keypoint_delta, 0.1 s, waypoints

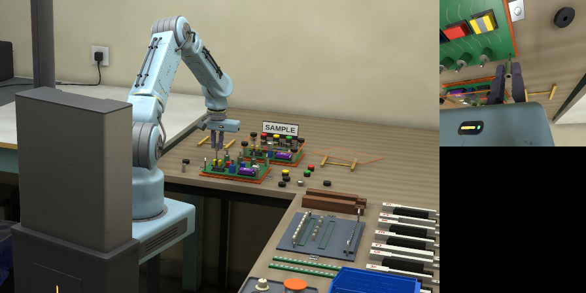R 11 708 2305, 0 100 0, -95 0 30, 12. Base. Camera 775, 1 30 96, 100 -4 0

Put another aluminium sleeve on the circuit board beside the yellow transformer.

R499500500488500502511500494 B500500500
